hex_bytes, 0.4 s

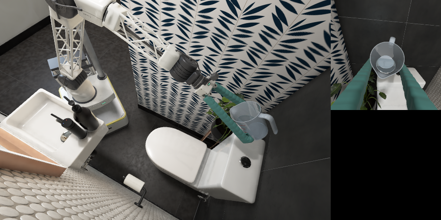R 435 629 267, 80 35 -49, -53 4 -85, 114. Camera 1170, 5 88 47, 100 -6 0

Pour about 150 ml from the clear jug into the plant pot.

7D25EB9C168E8BE883712
